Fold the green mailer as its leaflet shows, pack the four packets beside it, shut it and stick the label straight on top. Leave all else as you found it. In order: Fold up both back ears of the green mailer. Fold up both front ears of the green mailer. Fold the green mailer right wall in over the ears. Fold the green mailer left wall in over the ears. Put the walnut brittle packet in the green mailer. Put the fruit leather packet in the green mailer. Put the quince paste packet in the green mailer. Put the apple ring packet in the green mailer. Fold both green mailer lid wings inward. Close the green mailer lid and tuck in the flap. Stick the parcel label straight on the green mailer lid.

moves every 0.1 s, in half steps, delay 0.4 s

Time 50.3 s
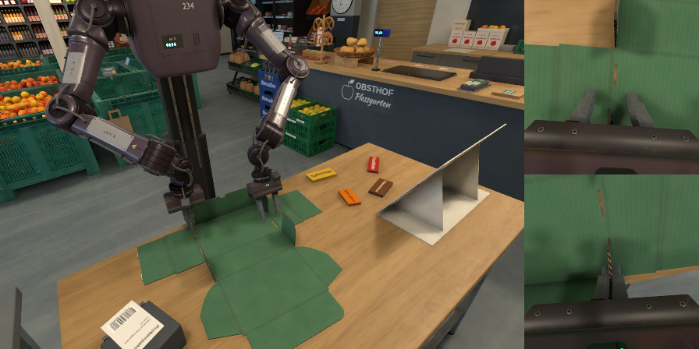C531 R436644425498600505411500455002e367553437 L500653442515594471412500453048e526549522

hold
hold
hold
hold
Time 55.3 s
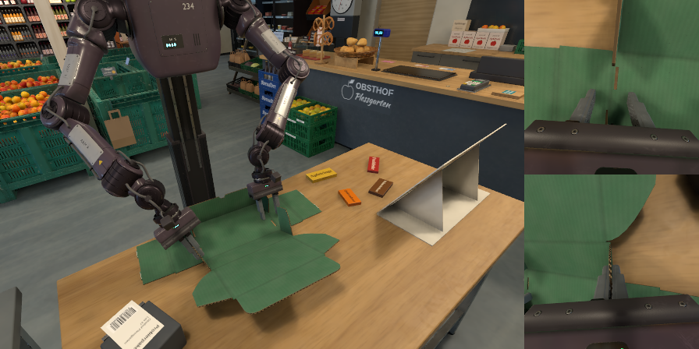C531 R451641388550585483426531441002e359555442 L501653442515594471412500452048e526550522

R489500511479486472500
R490500509480484475500
R492500510480484475500
R492500510477484476500
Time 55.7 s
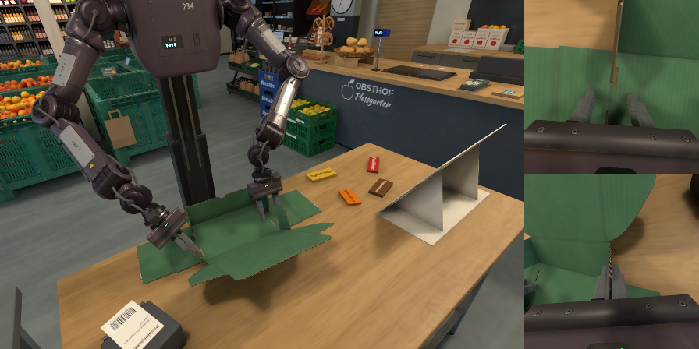C531 R449640390568569478439538431002e349555447 L500653442515594471412500453048e526550522

R491502512475486477500
R490502513474488479500
R492500514471494480500
R492502516469498481500
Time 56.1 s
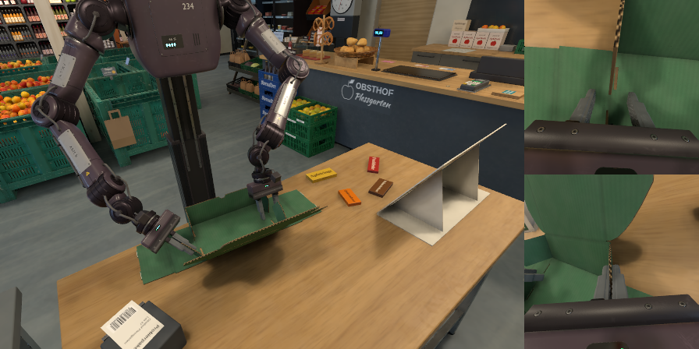C531 R447640392583551477455537419002e347556450 L501653442516594471412500452048e526550522

R492502516468500483500
R493504517470500484500
R494504515470500484500
R495504513474500485500
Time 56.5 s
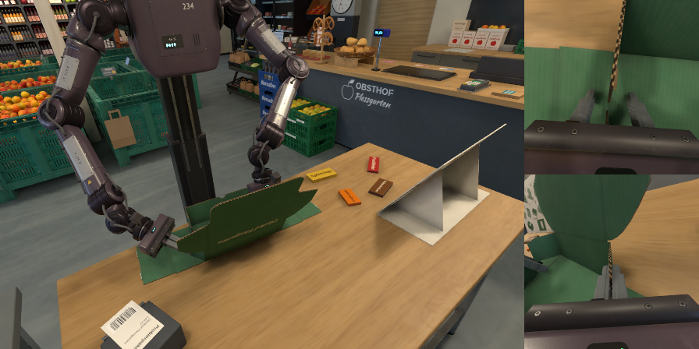C531 R444641394592532476467527409002e349559453 L501653442516594471412500452048e526550522

R497502507484500492500
hold
hold
L500506506498500499460
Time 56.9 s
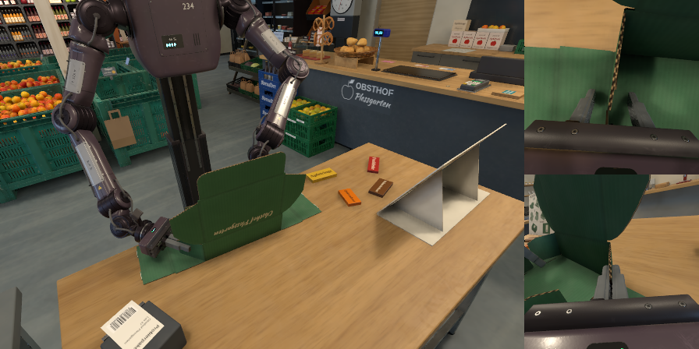C531 R443642397595514471469508405002e355564458 L501653442516594471412500452048e525550522

L500506506498500499460
L500506504497500497460
L500506504497500497460
L500506504498500499469
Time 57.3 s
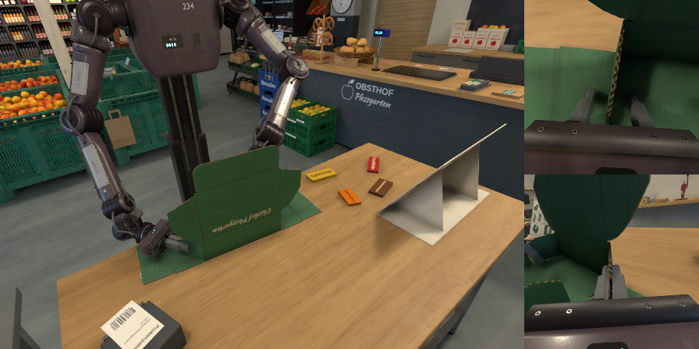C531 R442642398595509470470503405002e358565459 L500653442515594471412500452048e525550522

hold
hold
L500506506
hold
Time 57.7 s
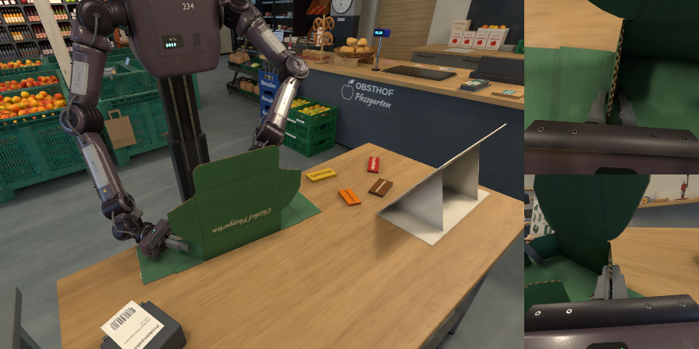C531 R442642398595509470470503405002e358565459 L500653442516594471412500452009e525550522

hold
R499500502500500500518
hold
hold
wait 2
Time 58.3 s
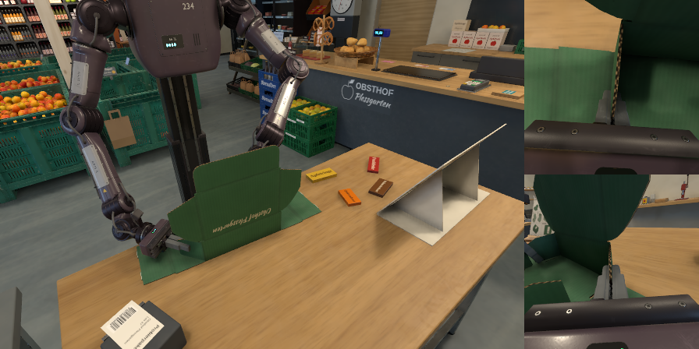C531 R442642398595508470470503405002e358565459 L500653442516594471412500452002e525550522

hold
hold
R501498503
R493496506
R467494513
